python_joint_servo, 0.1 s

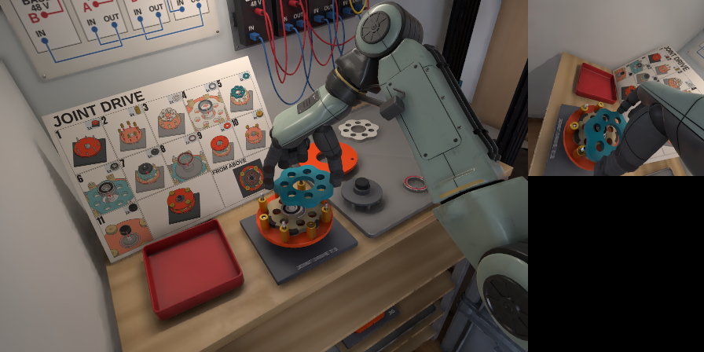R joints 13 11 112 38 -105 -56, 542 27 130, 1 2 -100, 51 86 2, 67, tips 20 -3 149, 19 114 150, 8 54 76, -14 51 68. Torso joints 681. Base. Camera 155 265 504, 72 -31 -62, -48 -87 -11
arm.servo_j([0.224, 0.193, 1.950, 0.659, -1.835, -0.977])
arm.gripper.move(0.067)
arm.move_thumb(0.020, -0.003, 0.149)
arm.move_index(0.019, 0.114, 0.150)
arm.move_middle(0.008, 0.054, 0.076)
arm.move_ring(-0.014, 0.051, 0.068)
torso.move(0.681)
base.move(0.000, 0.000, 0.000)

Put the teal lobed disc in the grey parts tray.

arm.servo_j([0.333, 0.196, 1.953, 0.655, -1.841, -0.960])
arm.gripper.move(0.052)
arm.move_thumb(0.020, 0.011, 0.150)
arm.move_index(0.020, 0.100, 0.152)
arm.move_ring(-0.014, 0.051, 0.067)
